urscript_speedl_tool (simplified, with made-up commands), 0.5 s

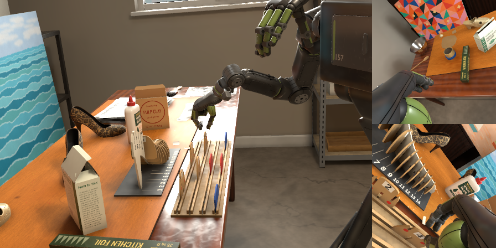R 27 510 1530, -4 98 21, -99 -7 13, 12, tips 15 33 125, 23 61 126, 6 60 125, -10 40 66, -22 39 60. L 193 142 902, 0 100 0, 92 0 38, 96, tips 15 12 123, 21 -106 124, 4 -106 125, -13 -107 122, -28 -104 102. Base. Camera 625, -3 31 95, 100 8 0

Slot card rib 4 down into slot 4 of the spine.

right: speedl(in_tool([0.010, -0.003, 0.046, 0.03, 0.00, -0.02]), a=5)
right: rq_move(221)
right: set_thumb([0.000, 0.000, 0.000])
right: set_index([0.000, 0.000, 0.000])
right: set_middle([0.000, 0.000, 0.000])
right: set_ring([0.000, 0.000, 0.000])
right: set_little([0.000, 0.000, 0.000])
left: speedl(in_tool([0.000, 0.000, 0.000, 0.00, 0.00, 0.00]), a=5)
left: rq_move(0)
left: set_thumb([0.000, 0.000, 0.000])
left: set_index([0.000, 0.000, 0.000])
left: set_middle([0.000, 0.000, 0.000])
left: set_ring([0.000, 0.000, 0.000])
left: set_little([0.000, 0.000, 0.000])
set_base([0.000, 0.000, 0.000])
